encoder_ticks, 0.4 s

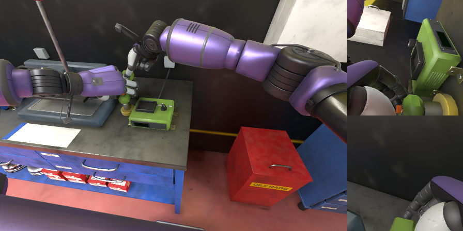R joints 96 -7 -87 64 66 -48 82, 852 378 169, -9 58 -81, 99 16 1, 41, tips 25 38 218, 26 131 219, 11 78 110, -18 75 98, -39 74 89. L joints -47 106 39 128 36 -14 12, 743 367 100, 70 2 -71, -27 93 -24, 48, tips 26 -47 217, 40 -117 218, 11 -123 219, -18 -75 98, -39 -73 89. Torso joints 415. Camera 139 12 556, 72 11 -69, 14 -99 0
3144,1973,1058,2775,2802,1497,2982,41,25,38,218,26,131,219,11,78,110,-18,75,98,-39,74,89,1512,3259,2493,3507,2457,1884,2181,48,26,-47,217,40,-117,218,11,-123,219,-18,-75,98,-39,-73,89,415

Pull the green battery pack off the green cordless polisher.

3163,1970,1067,2768,2823,1485,2970,26,30,77,208,31,95,211,11,78,110,-18,76,98,-38,74,89,1512,3259,2490,3505,2459,1886,2182,33,30,-79,208,40,-105,215,10,-102,212,-18,-76,97,-38,-73,89,413
